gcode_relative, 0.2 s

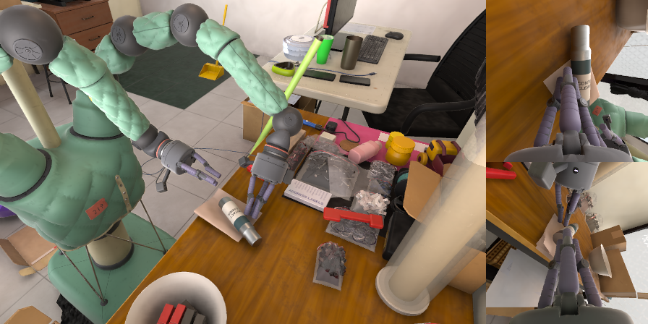R 505 124 63, 98 -1 -18, 18 0 98, 14. L 631 109 23, 1 -72 -70, 8 -69 72, 12. Camera 846 -292 582, -39 65 -65, 85 52 0

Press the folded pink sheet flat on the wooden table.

T1 G91 G1 X-0.6 Y0.1 Z0.6
T2 G91 G1 X0.0 Y0.0 Z0.0 A0.0 B0.0 C0.0 S12.4
